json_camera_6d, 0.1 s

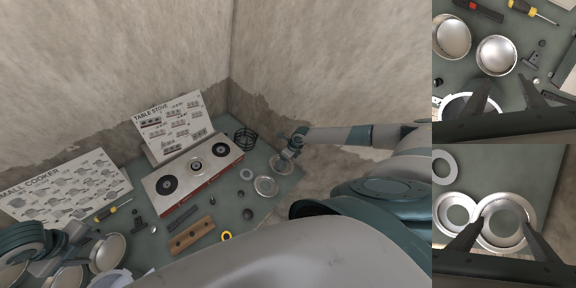R 401 120 877, 0 62 79, 78 -49 39, 90. L -445 384 531, 0 62 78, 37 -73 58, 62. Base. Camera 852, 0 -62 -78
{"right": {"position": [0.401, 0.120, 0.877], "rotation": [-0.621, -0.616, 0.484, 0.784, -0.487, 0.385], "gripper": 0.090}, "left": {"position": [-0.445, 0.384, 0.531], "rotation": [-0.930, -0.288, 0.230, 0.368, -0.729, 0.577], "gripper": 0.062}, "base": [0.000, 0.000, 0.000]}

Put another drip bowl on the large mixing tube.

{"right": {"position": [0.330, 0.089, 0.875], "rotation": [-0.621, -0.615, 0.485, 0.783, -0.486, 0.387], "gripper": 0.095}, "left": {"position": [-0.446, 0.384, 0.531], "rotation": [-0.930, -0.288, 0.230, 0.368, -0.729, 0.578], "gripper": 0.062}, "base": [0.000, 0.000, 0.000]}
